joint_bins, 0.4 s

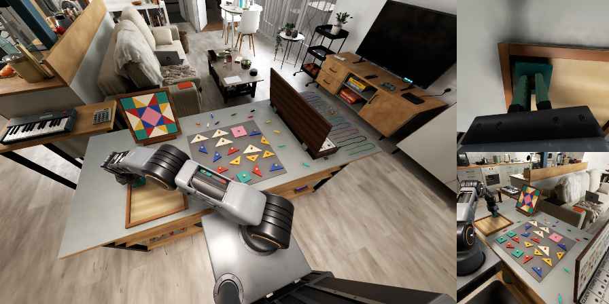R joints -49 65 59 -6 50 40, 480 458 41, 14 4 -99, 22 -97 0, 12. Torso joints 518. Base. Camera 9 142 736, 55 -20 -81, -34 -94 0

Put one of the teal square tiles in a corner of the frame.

128 137 113 129 134 127 0 128 128 128 128
